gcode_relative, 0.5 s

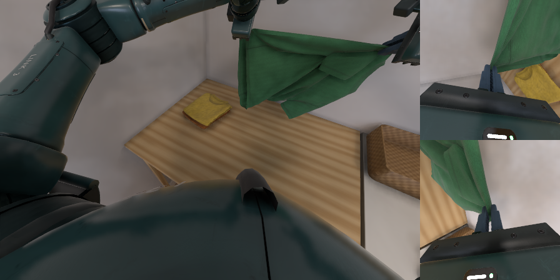R 623 -336 1129, 81 -7 -58, 58 -6 82, 7. L 669 41 1134, 82 -7 -57, -57 4 -82, 3. Base. Head 14 53. Camera 102 18 1276, 59 15 -79, 25 -97 0

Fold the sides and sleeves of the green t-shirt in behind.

T1 G91 G1 X-20.1 Y1.0 Z-25.4 A0.1 B1.4 C0.1 S6.8
T2 G91 G1 X-7.2 Y1.3 Z-30.3 A0.1 B0.6 C-0.3 S0.0
